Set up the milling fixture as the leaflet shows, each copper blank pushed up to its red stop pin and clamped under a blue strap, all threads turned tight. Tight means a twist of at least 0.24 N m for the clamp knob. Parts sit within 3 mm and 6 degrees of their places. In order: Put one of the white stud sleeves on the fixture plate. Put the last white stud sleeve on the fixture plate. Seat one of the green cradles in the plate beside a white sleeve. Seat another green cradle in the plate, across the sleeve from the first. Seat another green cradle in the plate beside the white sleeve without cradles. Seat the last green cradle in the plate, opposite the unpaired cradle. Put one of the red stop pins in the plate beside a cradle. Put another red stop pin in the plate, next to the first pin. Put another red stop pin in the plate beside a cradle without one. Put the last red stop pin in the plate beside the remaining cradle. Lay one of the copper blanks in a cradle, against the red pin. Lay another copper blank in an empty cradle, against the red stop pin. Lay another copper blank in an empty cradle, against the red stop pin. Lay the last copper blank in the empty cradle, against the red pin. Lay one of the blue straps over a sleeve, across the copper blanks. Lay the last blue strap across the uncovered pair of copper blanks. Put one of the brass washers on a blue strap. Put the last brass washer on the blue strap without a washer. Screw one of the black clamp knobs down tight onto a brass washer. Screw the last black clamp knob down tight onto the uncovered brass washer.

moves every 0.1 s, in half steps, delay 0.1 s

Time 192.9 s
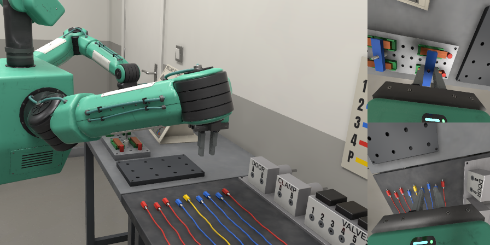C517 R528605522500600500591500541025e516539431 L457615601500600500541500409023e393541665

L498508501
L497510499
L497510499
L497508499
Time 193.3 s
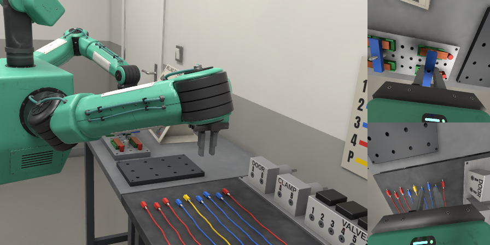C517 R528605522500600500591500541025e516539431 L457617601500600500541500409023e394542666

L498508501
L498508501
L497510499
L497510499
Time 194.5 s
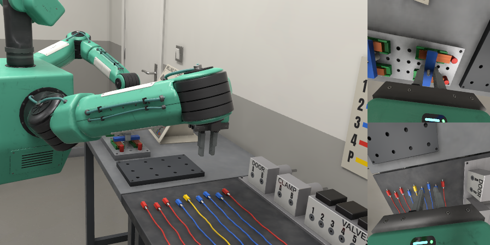C517 R528605522500600500591500541025e516539431 L457624601500600500541500409023e395545666

hold
L498500501500500500513
L498498501
hold
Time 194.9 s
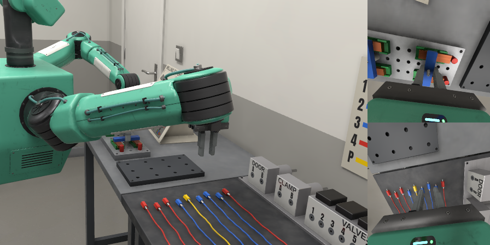C517 R528605522500600500591500541025e516539431 L457624601500600500541500409036e396545666

hold
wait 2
L497470499
L495444504
L484440522
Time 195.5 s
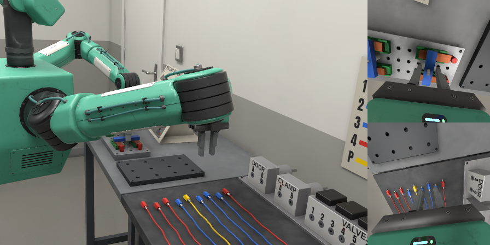C517 R528605522500600500591500541025e516539431 L458622601500600500541500409036e395544666

L468450547500500500511
L455468572e413498525
L447488589e398512527
L443496595e393524525
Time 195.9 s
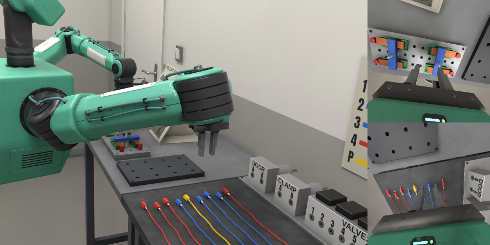C517 R528605522500600500591500541025e516539431 L450611613500600500541500409047e375542671

L442498593e395530520
L444498592e398526512
L442500593e404530505
L445500594e404530500
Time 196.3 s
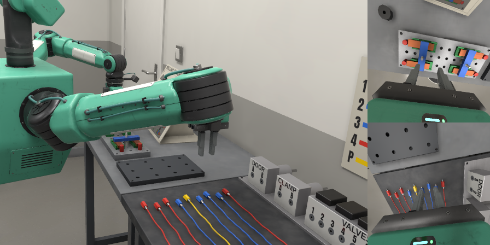C517 R528605522500600500591500541025e516539431 L438611634501600500541500409047e351548673

L445500594
L444498592
L444498592
L445498594
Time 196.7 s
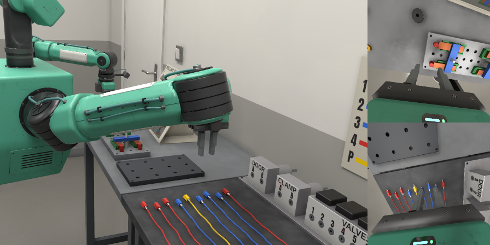C517 R528605522500600500591500541025e516539431 L426611654500600500541500409047e332556671

L445498594
L444498592e452516484
L444500592
L446498591
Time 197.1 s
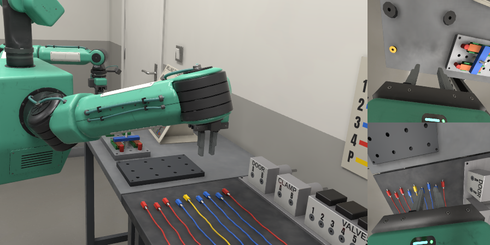C517 R528605522500600500591500541025e516539431 L414611675500600500541500409047e319561668

L447502593
L452516591
L462534582
L484556557
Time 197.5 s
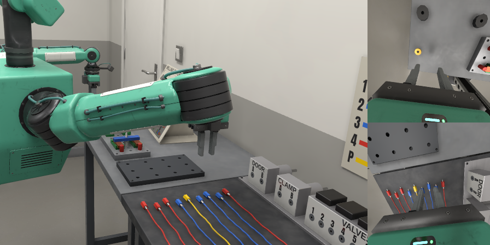C517 R528605522500600500591500541025e516539431 L404613693500600500541499409047e314564666

L507570530
L517560514
L515538509
L508516503
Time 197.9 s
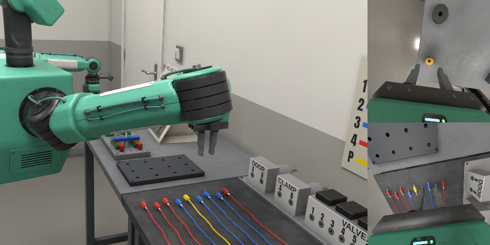C517 R528605522500600500591500541025e516539431 L404627702500600500541500409047e317566667

hold
L498498496
hold
hold
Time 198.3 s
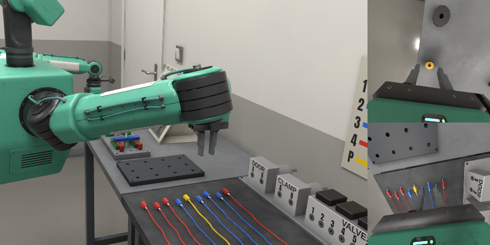C517 R528605522500600500591500541025e516539431 L404628703500600500541500409047e318566667

hold
L501498497
L503496497
hold
hold
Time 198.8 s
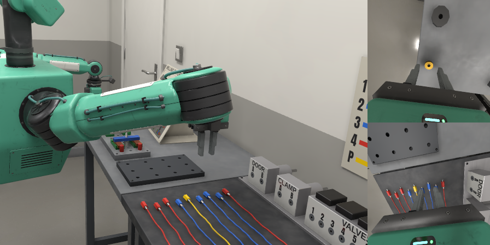C517 R528605522500600500591500541025e516539431 L405628702500600500541500409047e318566667

hold
L501510497e507490501
L503522497e511492504
L502524499
L499524498
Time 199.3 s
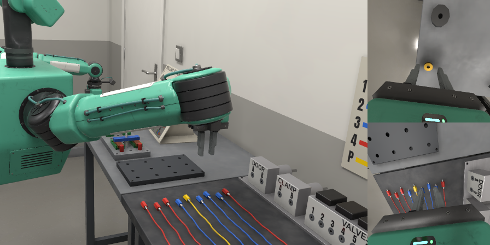C517 R528605522500600500591500541025e516539431 L405631702500600500541500409047e319565668

L498514496
hold
hold
L499498498500500500466
